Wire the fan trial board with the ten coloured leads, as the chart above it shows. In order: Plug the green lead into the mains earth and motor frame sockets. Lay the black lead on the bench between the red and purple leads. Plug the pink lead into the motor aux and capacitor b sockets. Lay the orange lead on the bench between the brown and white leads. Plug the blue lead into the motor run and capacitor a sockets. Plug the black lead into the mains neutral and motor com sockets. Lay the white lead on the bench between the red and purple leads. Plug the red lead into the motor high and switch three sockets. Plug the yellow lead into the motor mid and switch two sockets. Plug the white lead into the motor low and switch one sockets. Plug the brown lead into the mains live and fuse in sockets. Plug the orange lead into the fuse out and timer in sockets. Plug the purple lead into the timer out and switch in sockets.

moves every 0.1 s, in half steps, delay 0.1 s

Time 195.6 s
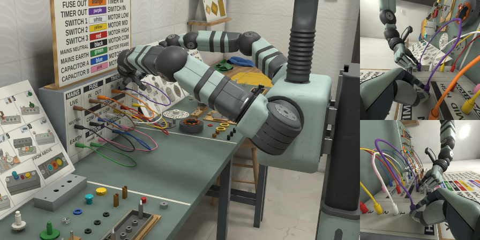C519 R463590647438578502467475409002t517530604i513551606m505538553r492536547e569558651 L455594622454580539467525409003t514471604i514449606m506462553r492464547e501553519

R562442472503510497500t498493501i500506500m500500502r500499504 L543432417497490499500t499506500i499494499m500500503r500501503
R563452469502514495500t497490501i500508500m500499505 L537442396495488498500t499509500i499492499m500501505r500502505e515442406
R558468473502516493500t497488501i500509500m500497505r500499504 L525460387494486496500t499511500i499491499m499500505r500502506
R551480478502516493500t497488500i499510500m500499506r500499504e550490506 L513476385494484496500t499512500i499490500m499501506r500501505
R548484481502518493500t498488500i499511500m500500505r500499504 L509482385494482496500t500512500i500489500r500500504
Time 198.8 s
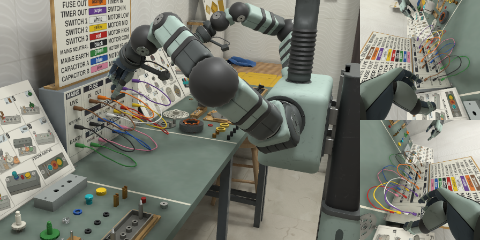C519 R503573633463587532422490438035t513506605i513572606m505537562r492534555e603546653 L461573525451587501516510402035t513493604i513428605m505463562r492466555e520546442

hold
hold
hold
hold
hold
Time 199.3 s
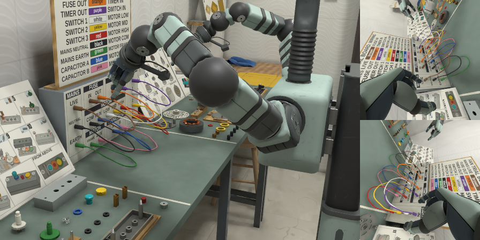C519 R503573633463587532422490438035t513506605i513572606m505537562r492534555e603546653 L461573525451587501516510402035t513493604i513428605m505463562r492466555e520546442

done
